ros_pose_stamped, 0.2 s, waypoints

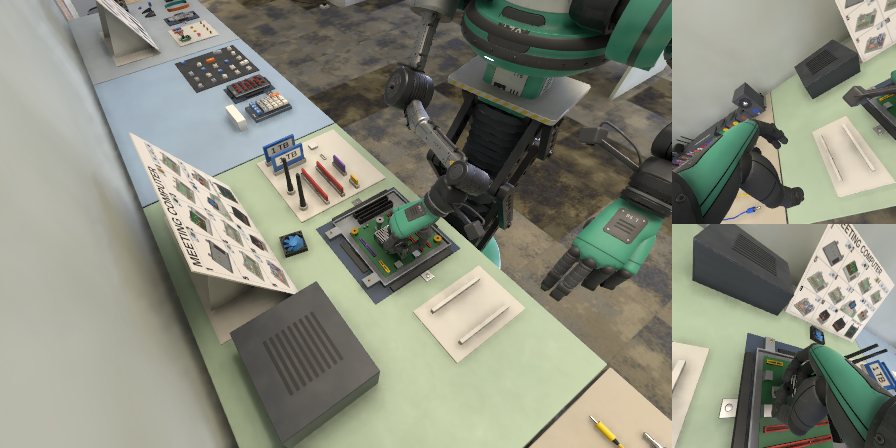R 460 65 42, 0 0 -100, 81 -59 0, 5, tips 18 32 107, 18 59 109, 6 45 63, -10 43 56, -22 42 51. L 413 329 212, 0 -1 -100, -100 1 0, 68, tips 16 -5 125, 23 -88 126, 6 -89 126, -10 -40 66, -21 -39 59. Base. Camera 846 295 703, -39 -47 -79, -72 69 -5
right_pose: {position: {x: 0.4599, y: 0.0646, z: 0.0416}, orientation: {x: -0.890, y: -0.455, z: -0.001, w: 0.001}}
right_gripper: {position: 0.0051}
right_thumb: {thumb_x: 0.0180, thumb_y: 0.0317, thumb_z: 0.1074}
right_index: {index_x: 0.0181, index_y: 0.0586, index_z: 0.1091}
right_middle: {middle_x: 0.0063, middle_y: 0.0450, middle_z: 0.0629}
right_ring: {ring_x: -0.0105, ring_y: 0.0425, ring_z: 0.0557}
right_little: {little_x: -0.0220, little_y: 0.0419, little_z: 0.0509}
left_pose: {position: {x: 0.4131, y: 0.3290, z: 0.2120}, orientation: {x: 0.703, y: -0.712, z: 0.004, w: 0.001}}
left_gripper: {position: 0.0684}
left_thumb: {thumb_x: 0.0155, thumb_y: -0.0051, thumb_z: 0.1246}
left_index: {index_x: 0.0234, index_y: -0.0882, index_z: 0.1256}
left_middle: {middle_x: 0.0064, middle_y: -0.0888, middle_z: 0.1257}
left_ring: {ring_x: -0.0098, ring_y: -0.0402, ring_z: 0.0661}
left_little: {little_x: -0.0209, little_y: -0.0388, little_z: 0.0594}
base: {forward: 0.0000, left: 0.0000, turn_left: 0.000}

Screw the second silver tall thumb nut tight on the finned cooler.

right_pose: {position: {x: 0.4589, y: 0.0641, z: 0.0408}, orientation: {x: -0.891, y: -0.454, z: -0.001, w: 0.002}}
right_gripper: {position: 0.0082}
right_thumb: {thumb_x: 0.0181, thumb_y: 0.0292, thumb_z: 0.1074}
right_index: {index_x: 0.0176, index_y: 0.0611, index_z: 0.1091}
right_middle: {middle_x: 0.0064, middle_y: 0.0450, middle_z: 0.0629}
right_ring: {ring_x: -0.0107, ring_y: 0.0428, ring_z: 0.0554}
right_little: {little_x: -0.0216, little_y: 0.0419, little_z: 0.0508}
left_pose: {position: {x: 0.4129, y: 0.3286, z: 0.2122}, orientation: {x: 0.703, y: -0.712, z: 0.004, w: 0.001}}
left_gripper: {position: 0.0683}
left_thumb: {thumb_x: 0.0154, thumb_y: -0.0050, thumb_z: 0.1246}
left_index: {index_x: 0.0234, index_y: -0.0884, index_z: 0.1256}
left_middle: {middle_x: 0.0064, middle_y: -0.0890, middle_z: 0.1258}
left_ring: {ring_x: -0.0099, ring_y: -0.0402, ring_z: 0.0662}
left_little: {little_x: -0.0210, little_y: -0.0389, little_z: 0.0589}
base: {forward: -0.0001, left: 0.0001, turn_left: 0.000}
